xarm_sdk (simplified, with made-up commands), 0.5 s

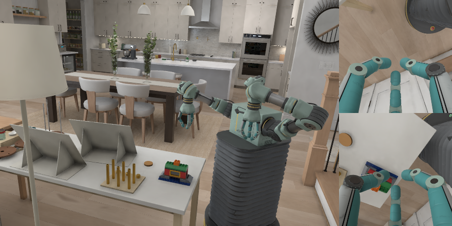R 454 -141 279, 0 -1 -100, -71 71 0, 24, tips 0 -20 146, 17 10 147, -17 10 146. L 330 270 344, 0 0 -100, -71 -71 0, 18, tips 0 17 146, 15 -9 146, -14 -8 146. Base. Camera 1285 1177 833, -45 -84 -29, -89 46 5
right.set_servo_cartesian([454.1, -140.8, 278.8, -179.9, -0.4, -135.2])
right.set_gripper_position(142)
right.move_thumb(0.0, -19.8, 146.3)
right.move_index(17.5, 10.0, 146.7)
right.move_middle(-17.0, 10.2, 146.5)
left.set_servo_cartesian([329.9, 269.8, 344.4, 179.8, -0.1, -45.0])
left.set_gripper_position(106)
left.move_thumb(0.0, 17.3, 146.3)
left.move_index(14.6, -8.5, 146.3)
left.move_middle(-14.3, -8.1, 146.4)
base.move(0.0, 0.0, 0.0)

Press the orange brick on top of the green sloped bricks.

finish()
